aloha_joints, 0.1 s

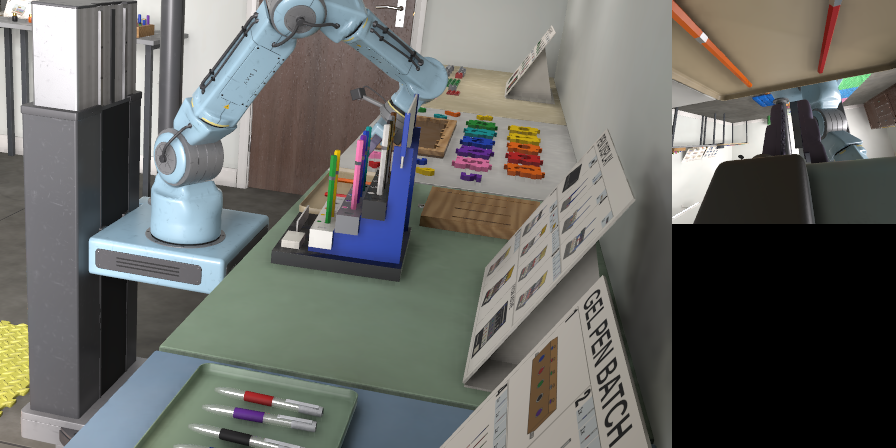R joints 29 33 60 107 -43 101 6, 408 107 91, -52 0 -85, 1 -100 0, 14. Torso joints 331. Base. Camera 667 -1573 494, -17 93 -31, 97 21 9
[0.506, 0.581, 1.049, 1.866, -0.748, 1.760, 0.105, 0.20, 0.331, 0.000, 0.000, 0.000]

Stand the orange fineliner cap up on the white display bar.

[0.326, 0.734, 0.987, 1.753, -0.747, 1.884, 0.150, 0.20, 0.331, 0.000, 0.000, 0.000]
